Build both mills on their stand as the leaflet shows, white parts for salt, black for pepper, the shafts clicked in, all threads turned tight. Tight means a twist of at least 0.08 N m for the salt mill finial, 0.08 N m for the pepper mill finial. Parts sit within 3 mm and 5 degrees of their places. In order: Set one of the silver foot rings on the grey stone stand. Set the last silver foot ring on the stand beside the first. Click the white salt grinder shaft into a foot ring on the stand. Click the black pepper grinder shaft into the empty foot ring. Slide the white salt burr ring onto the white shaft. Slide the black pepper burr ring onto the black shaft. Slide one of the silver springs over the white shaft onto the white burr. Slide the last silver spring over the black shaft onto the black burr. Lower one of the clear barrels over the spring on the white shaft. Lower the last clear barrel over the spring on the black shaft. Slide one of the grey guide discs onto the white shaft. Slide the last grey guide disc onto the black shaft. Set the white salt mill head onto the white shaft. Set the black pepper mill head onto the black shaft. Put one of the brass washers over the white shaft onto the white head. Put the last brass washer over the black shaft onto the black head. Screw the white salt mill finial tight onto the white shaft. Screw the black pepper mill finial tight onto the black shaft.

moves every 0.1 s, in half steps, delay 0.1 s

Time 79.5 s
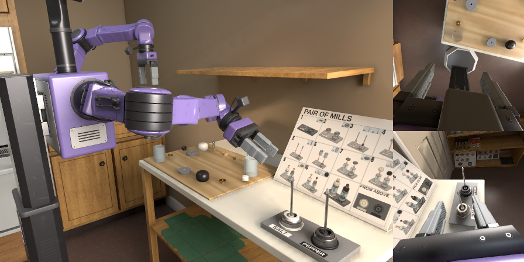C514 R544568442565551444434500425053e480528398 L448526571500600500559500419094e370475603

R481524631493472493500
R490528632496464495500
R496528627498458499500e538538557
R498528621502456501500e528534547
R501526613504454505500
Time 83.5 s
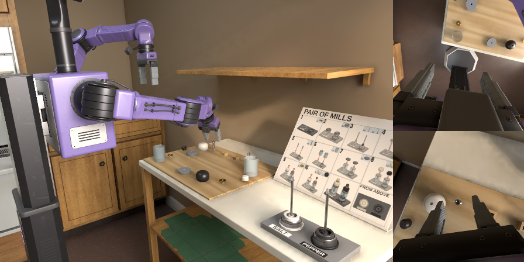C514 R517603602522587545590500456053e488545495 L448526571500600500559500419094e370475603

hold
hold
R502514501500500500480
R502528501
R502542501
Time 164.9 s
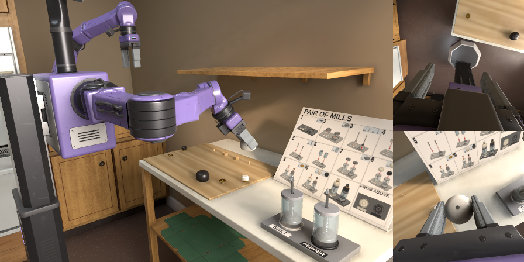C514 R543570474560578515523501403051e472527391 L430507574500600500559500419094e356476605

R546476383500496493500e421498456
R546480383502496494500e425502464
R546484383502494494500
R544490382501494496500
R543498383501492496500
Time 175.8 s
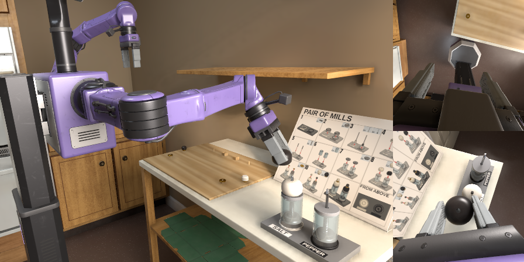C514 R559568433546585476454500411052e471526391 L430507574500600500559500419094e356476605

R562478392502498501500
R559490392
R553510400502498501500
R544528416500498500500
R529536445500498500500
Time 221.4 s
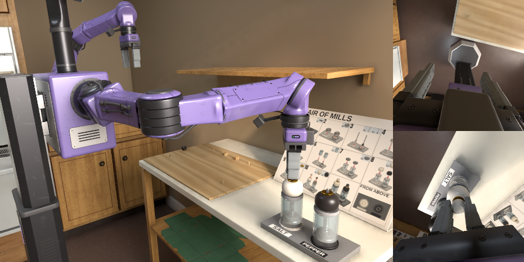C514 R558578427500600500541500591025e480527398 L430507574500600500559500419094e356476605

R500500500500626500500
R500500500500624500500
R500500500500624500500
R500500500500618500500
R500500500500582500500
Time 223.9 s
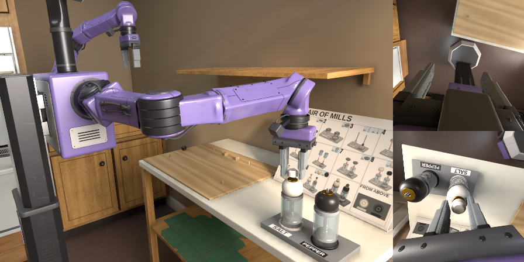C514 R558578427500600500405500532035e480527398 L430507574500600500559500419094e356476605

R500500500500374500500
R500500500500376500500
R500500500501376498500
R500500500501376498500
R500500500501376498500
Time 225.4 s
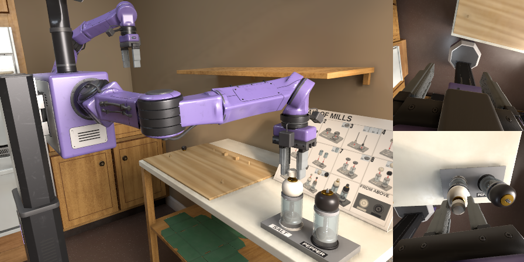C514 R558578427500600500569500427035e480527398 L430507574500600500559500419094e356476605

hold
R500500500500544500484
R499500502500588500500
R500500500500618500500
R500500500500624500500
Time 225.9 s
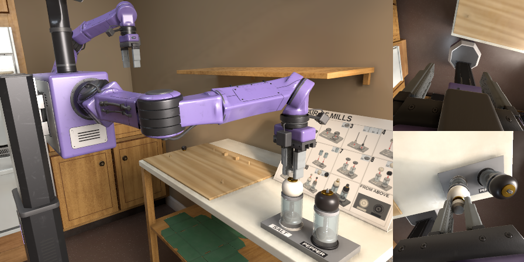C514 R558578427500600500532500405025e480527398 L430507574500600500559500419094e356476605

R500500500500626500500
R500500500500626500500
R500500500500624500500
R500500500500624500500
R499500502500624500500
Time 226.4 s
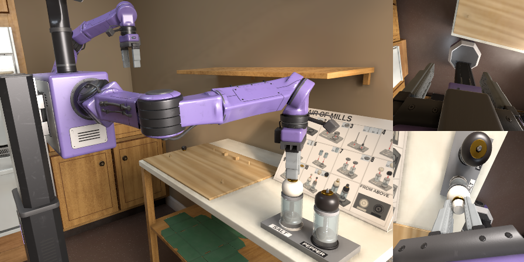C514 R558578427500600500437500422025e480527398 L430507574500600500559500419094e356476605

R499500502500624500500
R499500502500624500500
R500500500500624500500
R500500500500626500500
R500500500500626500500
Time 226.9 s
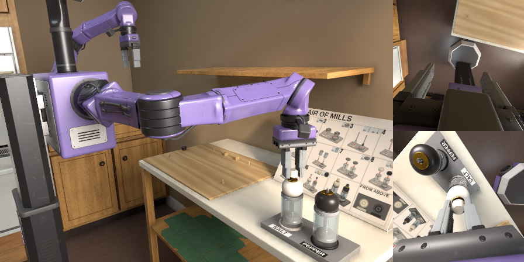C514 R558578427500600500401500510025e480527398 L430507574500600500559500419094e356476605

R500500500500624500500
R500500500500624500500
R502500501500624500500
R502500501500626500500
R502500501500624500500
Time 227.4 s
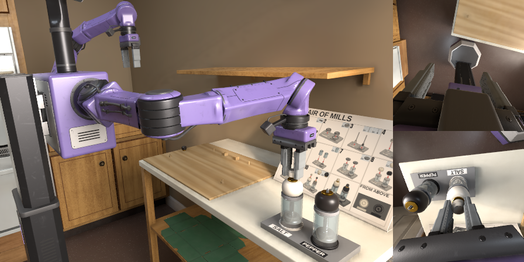C514 R558578427499600500455500589025e480527398 L430507574500600500559500419094e356476605

R502500501500624500500
R502500501498624499500
R502500501498626499500
R501500498500626500500
R501500498500624500500
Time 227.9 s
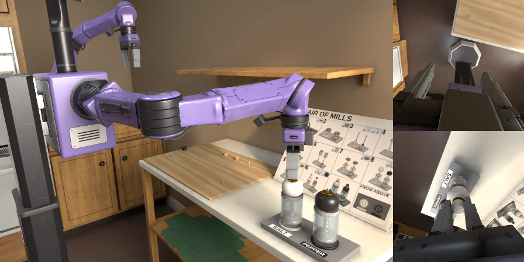C514 R558578427500600500551500586025e480527398 L430507574500600500559500419094e356476605

R501500498500624500500
R501500498500624500500
R500500500500624500500
R500500500500618500500
R500500500499580502500
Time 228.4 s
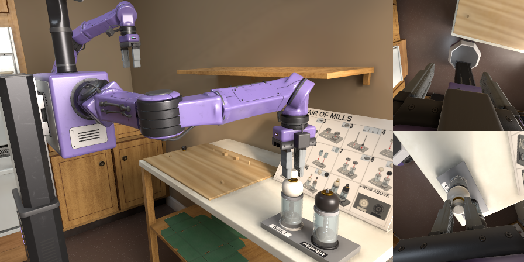C514 R558578427500600500600500506025e480527397 L430507574500600500559500419094e356476605

R500500500500538500500
R500500500500510500500
hold
hold
R500500500500456500510
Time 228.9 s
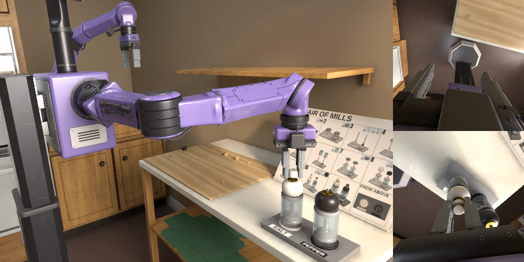C514 R558578427500600500599500489025e480527397 L430507574500600500559500419094e356476605

R500500500500410500500
R500500500500380500500
R500500500500376500500
R498498499500376500500
R500498500500376500500
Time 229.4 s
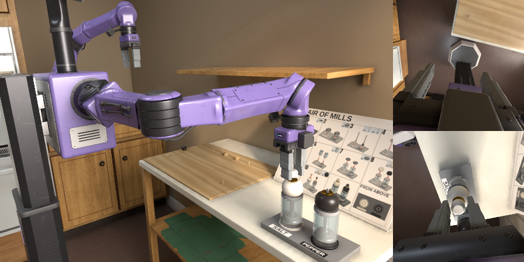C514 R558578427500600500575500567035e480527397 L430507574500600500559500419094e356476605

R500500500500376500500
R500500500500376500500
R500500500500376500500
R500500500500376500500
R500500500500376500500
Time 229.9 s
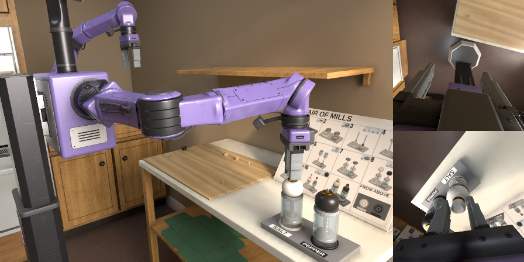C514 R558578427499600500485500599035e480527398 L430507574500600500559500419094e356476605

R500500500498376499500
R500500500498374499500
R500500500500374500500
R500498500500376500500
R500498500500376500500
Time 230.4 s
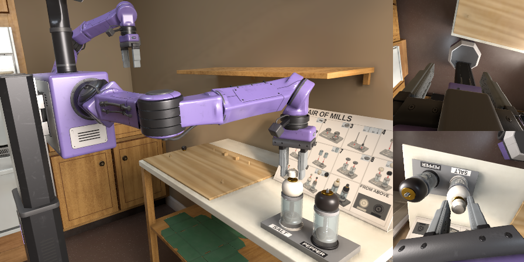C514 R558578427500600500409500541035e480527398 L430507574500600500559500419094e356476605

R498500499500376500500
R498500499500376500500
R500500500500376500500
R500500500500376500500
R499500502500376500500
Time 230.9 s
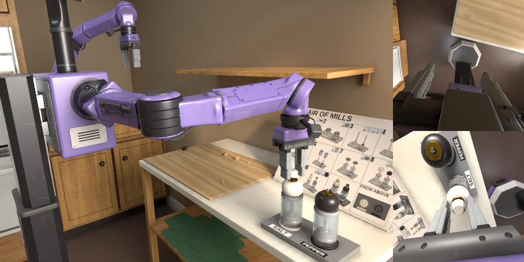C514 R558578427500600500422500437035e480527398 L430507574500600500559500419094e356476605

R499500502500376500500
R500500500501374498500
R500498500501374498500
R500498500500376500500
R500500500500376500500
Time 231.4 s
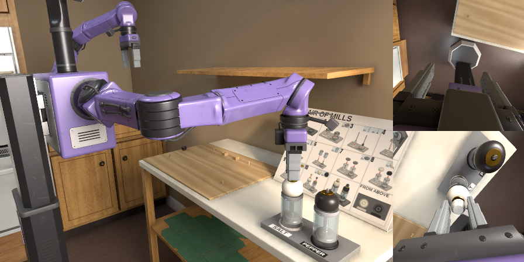C514 R558578427500600500501500400035e480527397 L430507574500600500559500419094e356476605

R500500500500376500500
R500500500500382500500
R500500500500420500500
R500500500500462500500
hold
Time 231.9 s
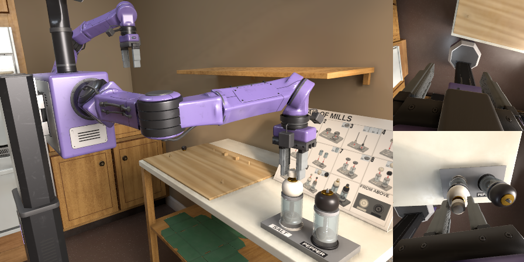C514 R558578427500600500569500427035e480527397 L430507574500600500559500419094e356476605

hold
hold
R500500500500544500484
R500500500500588500500
R500500500500618500500
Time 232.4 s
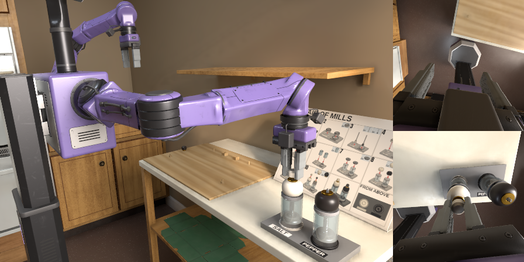C514 R558578427500600500550500413025e480527397 L430507574500600500559500419094e356476605

R500500500500624500500
R500500500500626500500
R500500500500626500500
R500500500500624500500
R500500500500624500500
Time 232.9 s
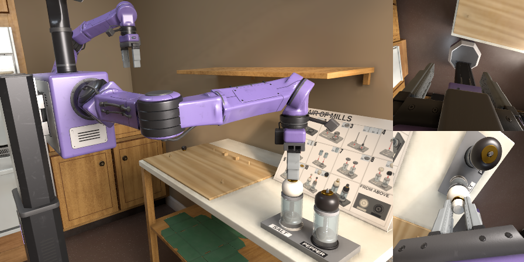C514 R558578427500600500454500411025e480527397 L430507574500600500559500419094e356476605

R500500500500624500500
R500500500500624500500
R500500500500624500500
R500500500500626500500
R500500500500626500500
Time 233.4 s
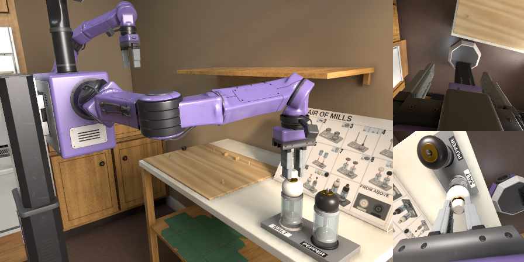C514 R558578427500600500400500490025e480527397 L430507574500600500559500419094e356476605

R500500500500624500500
R500500500500624500500
R500500500500624500500
R500500500500624500500
R500500500500624500500
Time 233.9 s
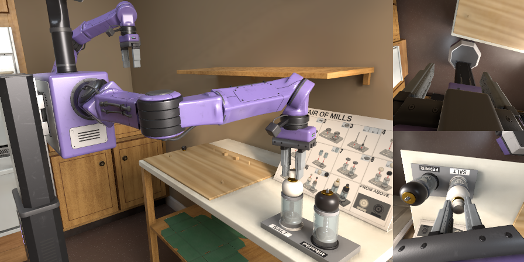C514 R558579427500600500446500584025e480527398 L430507574500600500559500419094e356476605

R500500500500626500500
R500500500500626500500
R500500500500624500500
R500500500500624500500
R500500500500624500500
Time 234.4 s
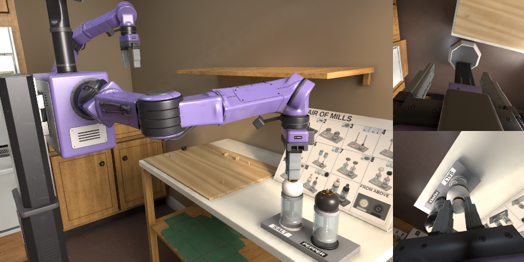C514 R558579427500600500532500595025e480527398 L430507574500600500559500419094e356476605

R500500500500626500500
R500500500500624500500
R500498500500624500500
R500500500500624500500
R500500500500618500500
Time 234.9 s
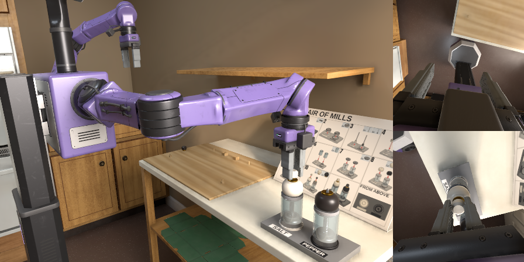C514 R558579427500600500597500525025e480527398 L430507574500600500559500419094e356476605

R500498500500580500500
R500498500500538500500
R500498500500510500500
hold
hold
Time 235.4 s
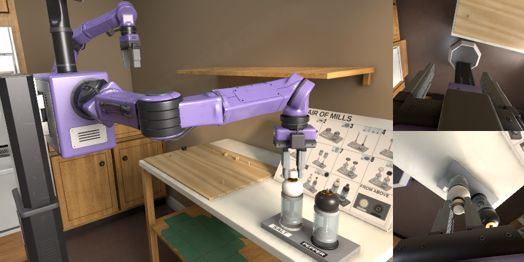C514 R558579427500600500599500489025e480527397 L430507574500600500559500419094e356476605

hold
hold
hold
R502498501
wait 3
R500498500500458500510
R500498500500414500500
R500498500500384500500
R500500500500380500500
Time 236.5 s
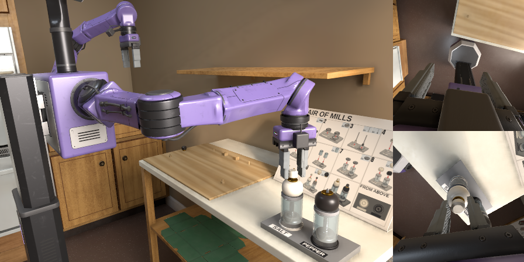C514 R558578427500600500595500531035e480527398 L430507574500600500559500419094e356476605

R500500500500380500500
R500500500500378500500
R500500500500378500500
R500500500500378500500
R500500500500380500500
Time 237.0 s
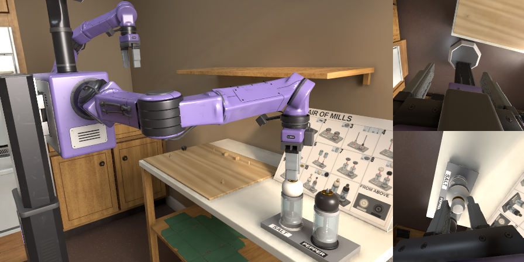C514 R558578427500600500528500596035e480527398 L430507574500600500559500419094e356476605

R500500500500380500500
R500498500500380500500
R500498500500380500500
R500500500500378500500
R500500500500378500500
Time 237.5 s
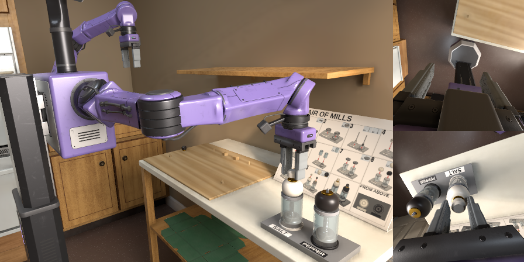C514 R558578427500600500437500578035e480527398 L430507574500600500559500419094e356476605

R500500500500380500500
R500500500500380500500
R498500499498380499500
R500500500498378499500
R499500502500378500500
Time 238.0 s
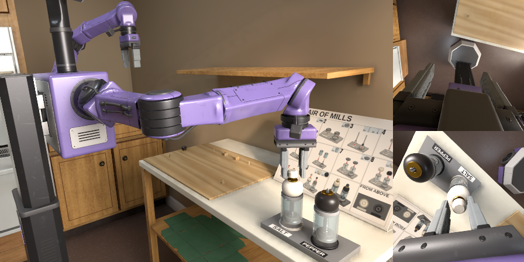C514 R558578427500600499400500492035e480527398 L430507574500600500559500419094e356476605

R499500502500380500500
R500498500500380500500
R500498500500380500500
R500498500500378500500
R500500500500378500500
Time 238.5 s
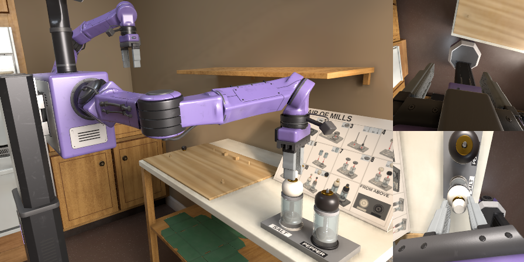C514 R558578427500600500450500413035e480527398 L430507574500600500559500419094e356476605

R500500500501380498500
R500500500500380500500
R500500500500380500500
R500500500500386500500
R500500500500422500500
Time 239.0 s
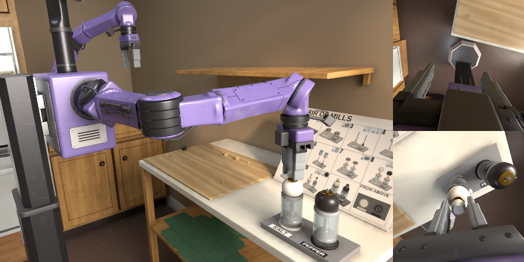C514 R558578427500600500542500409035e480527398 L430507574500600500559500419094e356476605

R500500500500462500500
hold
hold
hold
R499500502500546500477
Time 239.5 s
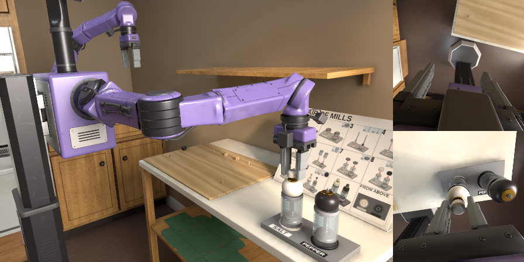C514 R559578427500600500557500418035e480527398 L430507574500600500559500419094e356476605

R499500502500590500500
R498500499500618500500
R498500499502624501500
R500500500500624500500
R499500502500624500500
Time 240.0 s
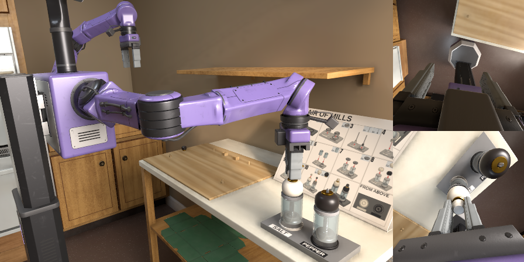C514 R558578427500600500476500403024e480527398 L430507574500600500559500419094e356476605

R499500502500624500500
R499500502501624498500
R499500502500624500500
R499500502500624500500
R499500502500626500500
